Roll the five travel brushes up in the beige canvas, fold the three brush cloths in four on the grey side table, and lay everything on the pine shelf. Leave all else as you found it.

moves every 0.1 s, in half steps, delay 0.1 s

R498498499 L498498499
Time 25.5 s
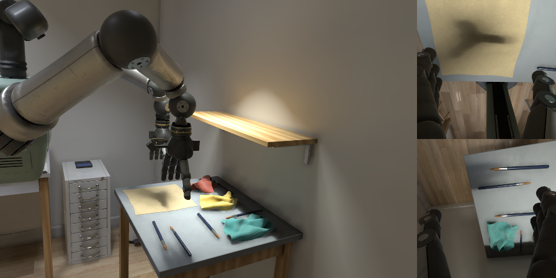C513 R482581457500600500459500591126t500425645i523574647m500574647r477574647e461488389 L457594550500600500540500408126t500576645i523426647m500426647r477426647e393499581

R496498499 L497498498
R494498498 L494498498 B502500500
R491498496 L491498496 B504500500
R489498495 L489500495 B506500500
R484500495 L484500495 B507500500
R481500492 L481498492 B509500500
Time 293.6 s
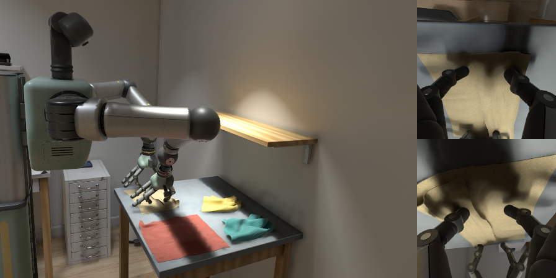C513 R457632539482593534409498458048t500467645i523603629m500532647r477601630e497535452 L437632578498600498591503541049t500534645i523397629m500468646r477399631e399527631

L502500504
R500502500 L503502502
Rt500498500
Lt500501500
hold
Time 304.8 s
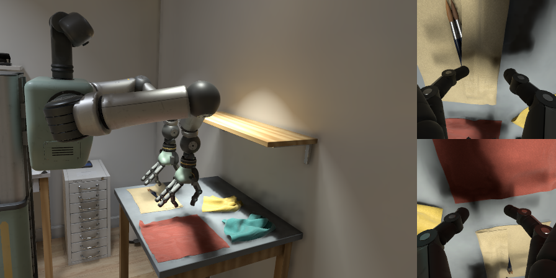C513 R486622515497600498409496460049t500466645i523603629m500532647r477601630e495518451 L462623564496600498591504540048t500534645i523397629m500468646r477399631e420522616

hold
hold
B493504500
B482510500
B470517500
B460522500
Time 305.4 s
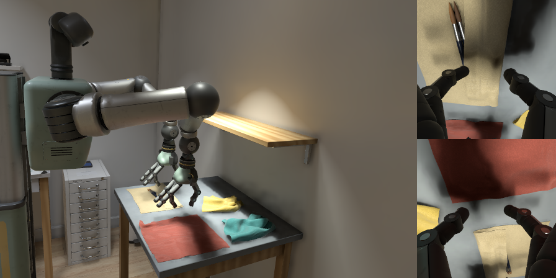C513 R483623516496600498409495460049t500466645i523603629m500532647r477601630e491518452 L460623564496600498591505540048t500534645i523397629m500468646r477399631e416521616

B453527500
B449529500
B448529500
B451527500
B456525500
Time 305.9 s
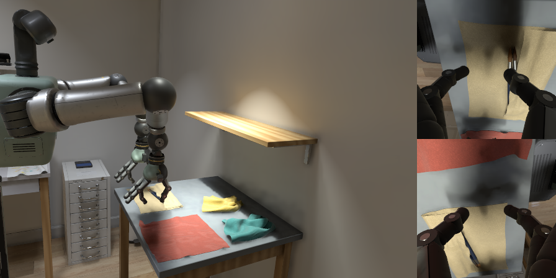C513 R452622519497600498409496459049t500466645i523603629m500532647r477601630e462518455 L429622567497600498591504540048t500534645i523397629m500468646r477399631e388521619

B465520500
B477513500
B489506500
hold
hold
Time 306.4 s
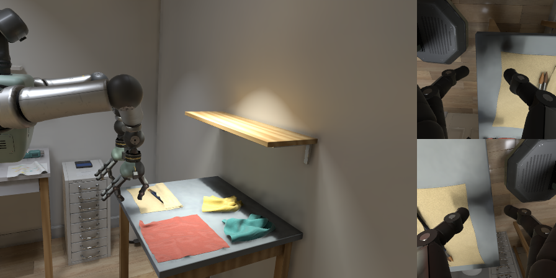C513 R433622521497600498409497459049t500466645i523603629m500532647r477601630e443518457 L410622570497600498591504540048t500534645i523397629m500468646r477399631e369522621

hold
hold
hold
hold
hold
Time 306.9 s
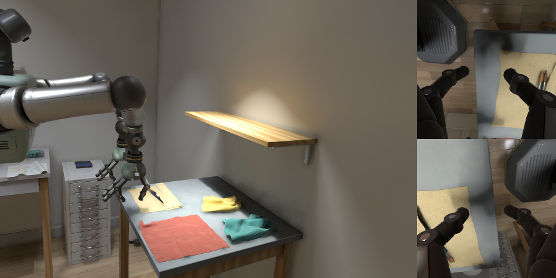C513 R434622520497600498409496460049t500466645i523603629m500532647r477601630e444518456 L411622569496600498591504540048t500534645i523397629m500468646r477399631e369521621

hold
hold
R503500499 L501502498
R509504501 L504504501
R513510502 L508510503
